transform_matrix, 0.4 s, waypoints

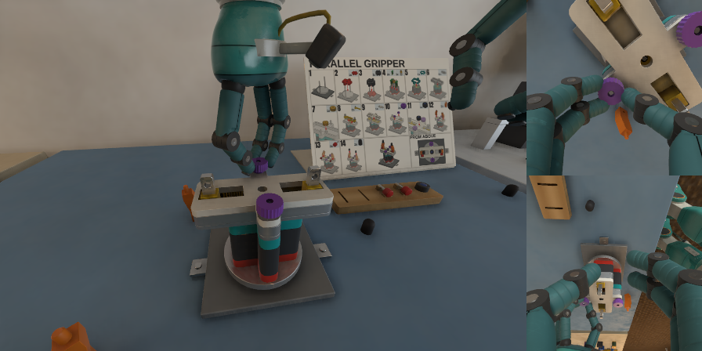R 344 -250 223, 0 31 -95, -100 -8 -2, 24, tips 0 -21 145, 12 20 147, -12 20 147. L 414 -39 145, 1 0 -100, -73 68 -1, 13, tips 0 15 144, 12 -18 146, -12 -12 145. Base. Head -9 30. Camera 197 -14 249, 85 -14 -51, -16 -99 0
right matrix: 0.080 -0.997 -0.001 0.344 -0.947 -0.076 0.312 -0.250 -0.311 -0.024 -0.950 0.223; gripper: 0.024; thumb: 0.000 -0.021 0.145; index: 0.012 0.020 0.147; middle: -0.012 0.020 0.147
left matrix: -0.685 -0.729 0.005 0.414 -0.729 0.685 -0.002 -0.039 -0.002 -0.005 -1.000 0.145; gripper: 0.013; thumb: 0.000 0.015 0.144; index: 0.012 -0.018 0.146; middle: -0.012 -0.012 0.145
base: 0.000 0.000 0.000
head: -0.162 0.532

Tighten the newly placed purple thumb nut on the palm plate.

right matrix: 0.080 -0.997 0.000 0.344 -0.947 -0.076 0.312 -0.250 -0.311 -0.025 -0.950 0.223; thumb: 0.000 -0.022 0.145; index: 0.012 0.020 0.146; middle: -0.012 0.019 0.146
left matrix: -0.891 -0.454 0.007 0.413 -0.454 0.891 -0.003 -0.042 -0.005 -0.006 -1.000 0.146; gripper: 0.000; thumb: 0.000 -0.008 0.131; index: 0.012 0.006 0.136; middle: -0.012 0.000 0.140
head: -0.160 0.532
